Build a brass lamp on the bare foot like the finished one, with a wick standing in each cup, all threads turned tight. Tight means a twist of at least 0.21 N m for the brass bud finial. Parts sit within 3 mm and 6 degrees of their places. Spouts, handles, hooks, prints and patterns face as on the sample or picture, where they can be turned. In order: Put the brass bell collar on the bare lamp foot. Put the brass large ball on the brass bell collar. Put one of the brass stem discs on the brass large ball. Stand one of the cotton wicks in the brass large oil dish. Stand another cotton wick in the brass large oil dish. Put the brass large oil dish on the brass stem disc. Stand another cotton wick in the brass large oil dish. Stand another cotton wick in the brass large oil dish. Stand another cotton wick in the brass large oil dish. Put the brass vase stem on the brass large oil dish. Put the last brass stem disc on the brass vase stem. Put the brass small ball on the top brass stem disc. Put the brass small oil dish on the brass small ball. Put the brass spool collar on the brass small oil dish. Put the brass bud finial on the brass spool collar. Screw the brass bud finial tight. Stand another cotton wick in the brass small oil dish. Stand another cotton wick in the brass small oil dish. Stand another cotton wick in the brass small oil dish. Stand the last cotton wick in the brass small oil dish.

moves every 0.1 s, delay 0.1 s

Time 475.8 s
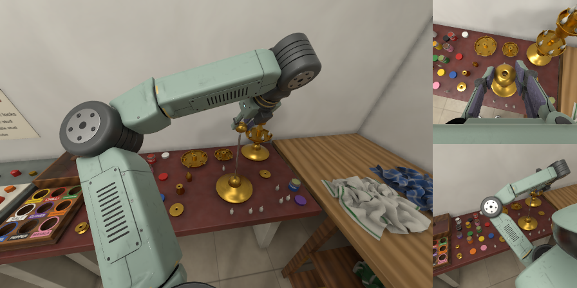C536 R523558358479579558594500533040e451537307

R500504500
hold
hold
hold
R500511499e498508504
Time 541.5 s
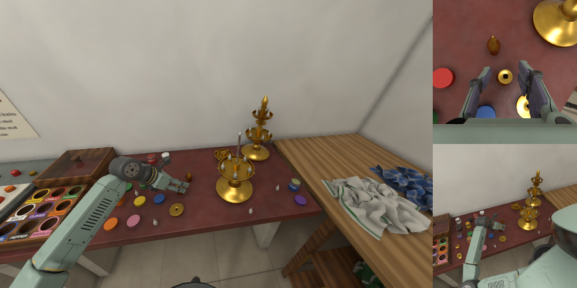C536 R461630353546579540575489435053e409610246

R500512500
hold
hold
R500500500
hold
R500500500500500500474
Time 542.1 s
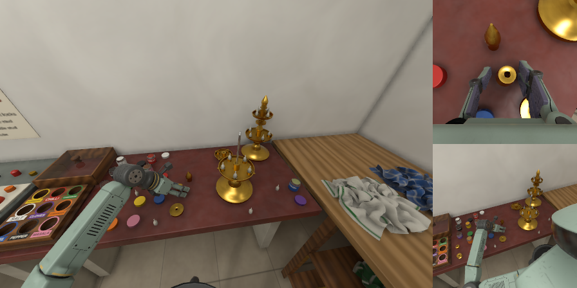C535 R461636353546579540575490435053e410613245

hold
hold
hold
hold
hold
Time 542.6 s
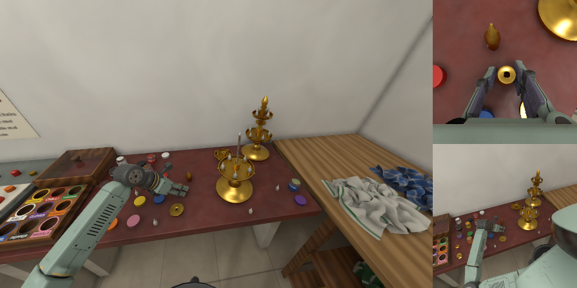C535 R461636353546579540575489435036e410613245

hold
hold
R500498500
R500489500
R500476500
R501461499
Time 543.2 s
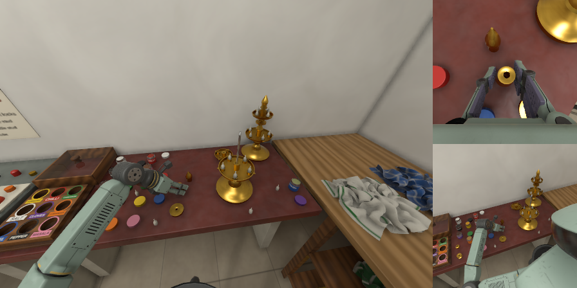C536 R461633353546580540575490435035e410612245

R503449499e494475513
R509447499e494472514
R517449498e495470515
R526454497
R532456496
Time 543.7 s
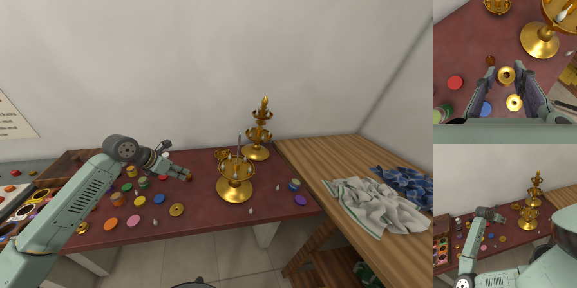C536 R467606352545580540576490435035e407598252

R535460496
R536460496
R537459495
R536461495
R537460495
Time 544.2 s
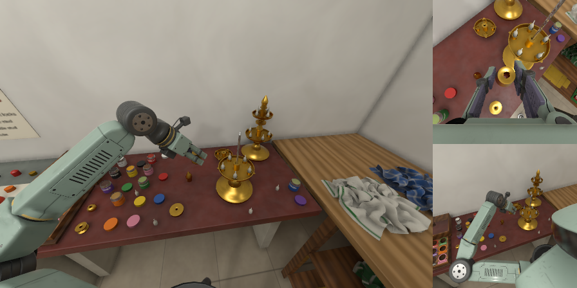C536 R486584349545580540576490435035e407580263

R536461496
R536460496
R536461497
R536466501
R534473506
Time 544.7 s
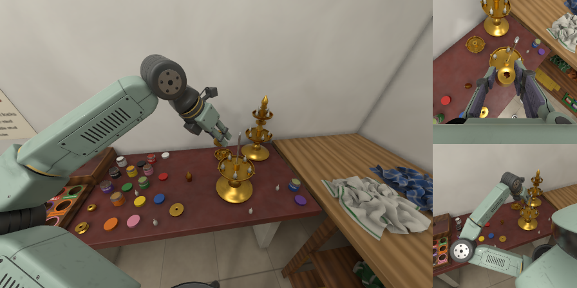C535 R507562347545580540575490435035e414559275

R526484510
R515494511
R507499508
R503500504
hold
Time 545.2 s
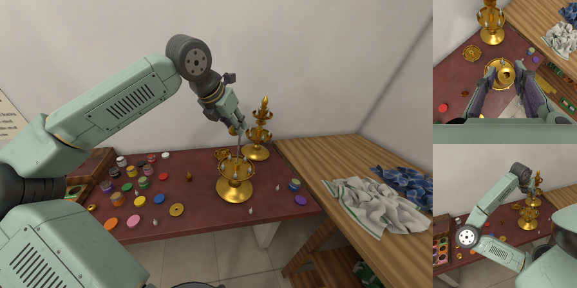C536 R517556352546580540575489435035e422550283

hold
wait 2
R506500506
R511500512
R513500514
R512500513
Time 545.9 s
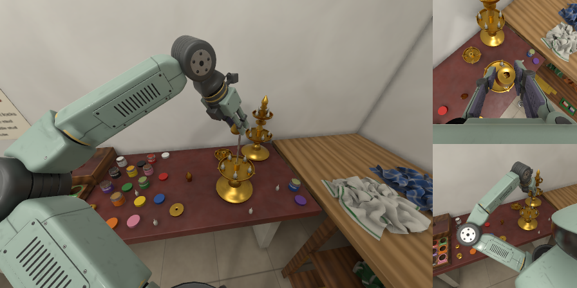C535 R520557355546580540575489435035e424549286

R508501509
R503502504500499500490
R501503501
R501504500
R500506500
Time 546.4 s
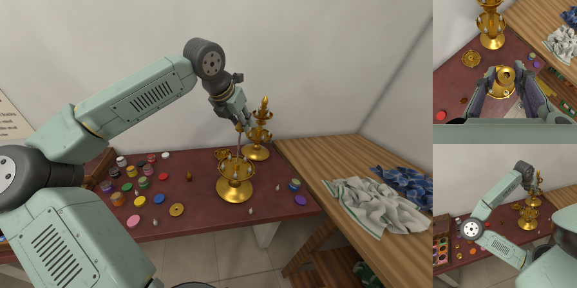C536 R523558359545580540576489436035e427547290

R500507500
R500505499
hold
hold
R499499500
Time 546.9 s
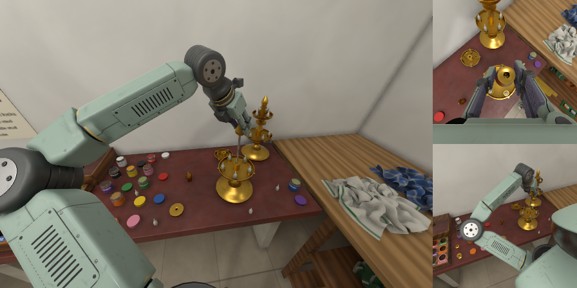C536 R523561359545580540576489436035e426548290

R499501500
R500513500
R500527500
R499536501e491520500
R499541500
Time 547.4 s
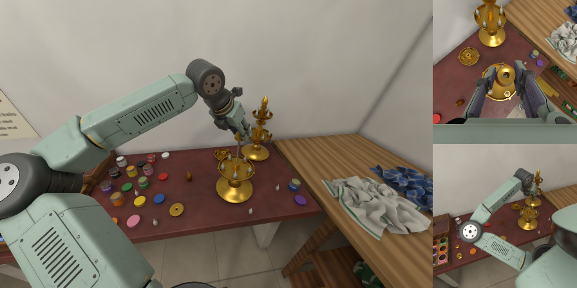C536 R523569359545580540576490436035e425551289

R499543500
R500542500
R499538500
R499531500
R499520500
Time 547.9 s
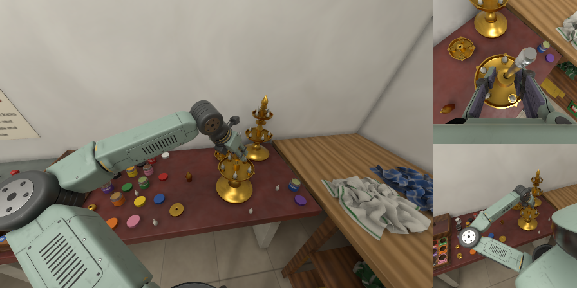C536 R523591359545579540576489436035e420562289

R499512500500500500512
R499505500
hold
hold
hold
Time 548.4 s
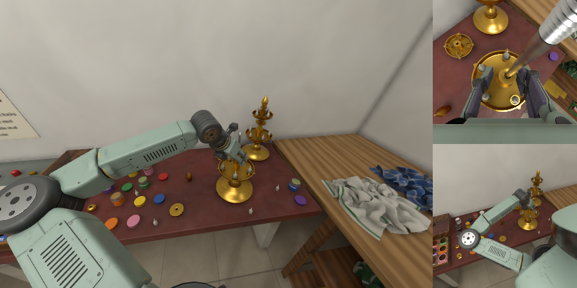C535 R523596359546579541576489436047e419565288

hold
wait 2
R494492492
R486483483
R479476476
R474474473500500500524
